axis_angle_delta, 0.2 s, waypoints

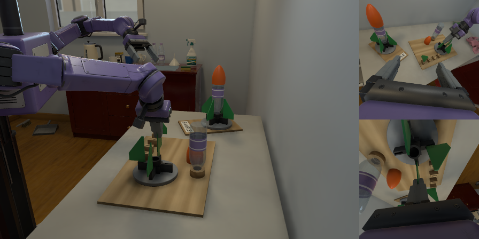R 517 -300 133, 15 40 -90, -93 36 0, 2. L 516 81 310, 41 -68 -61, -81 -58 10, 94. Base. Camera 437 -1103 486, 17 92 -36, 98 -18 0

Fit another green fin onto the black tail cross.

right position: 0.0 0.0 -0.2; gripper: 0.0
left position: 0.0 0.0 0.0
base: 0.0 0.0 0.0
